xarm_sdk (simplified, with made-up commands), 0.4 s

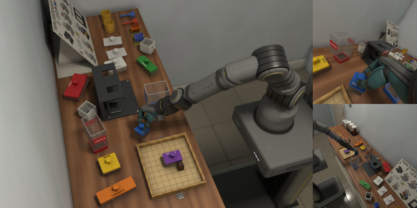R 540 -112 946, 37 19 -91, 45 -89 0, 5, tips 13 26 105, 13 50 106, 6 37 55. Base. Camera 696 618 1962, -18 -62 -77, -96 28 -1
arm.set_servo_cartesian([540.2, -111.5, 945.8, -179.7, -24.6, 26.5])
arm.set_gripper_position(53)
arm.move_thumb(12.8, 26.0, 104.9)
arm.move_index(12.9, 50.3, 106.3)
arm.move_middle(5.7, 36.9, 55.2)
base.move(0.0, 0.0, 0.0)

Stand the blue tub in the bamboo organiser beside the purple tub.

arm.set_servo_cartesian([506.6, -22.5, 985.9, -181.0, -25.2, 8.5])
arm.set_gripper_position(0)
arm.move_thumb(13.6, 34.5, 102.8)
arm.move_index(13.9, 41.7, 103.9)
arm.move_middle(5.6, 36.9, 55.0)
base.move(-0.1, 0.0, 0.0)
